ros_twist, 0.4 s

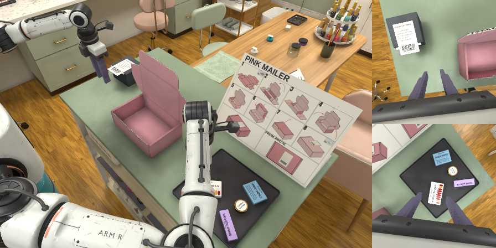R 469 -360 92, 9 -10 -99, -79 -61 -1, 80. L 525 225 136, 5 -1 -100, -8 -100 0, 40. Base. Camera 107 -594 776, 51 45 -74, 66 -75 0

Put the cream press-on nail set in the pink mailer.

right_twist: {linear: {x: -0.003, y: -0.010, z: 0.001}, angular: {x: 0.00, y: 0.01, z: -0.06}}
right_gripper: {position: 0.080}
left_twist: {linear: {x: -0.002, y: 0.005, z: 0.002}, angular: {x: 0.01, y: 0.02, z: 0.00}}
left_gripper: {position: 0.040}
cmd_vel: {linear: {x: 0.000, y: 0.000}, angular: {z: 0.000}}
